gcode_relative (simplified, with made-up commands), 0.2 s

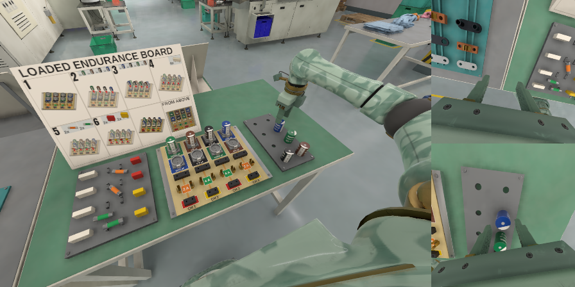R 498 -475 73, 0 -1 -100, 33 -94 1, 49. L 415 435 164, 0 0 -100, 1 -100 0, 58. Base. Head -23 50. Camera 143 -30 494, 60 -25 -76, -39 -92 0

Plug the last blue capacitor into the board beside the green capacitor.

T1 G91 G1 X0.4 Y-0.1 Z-9.6 A0.2 B0.5 C0.5 S49.1
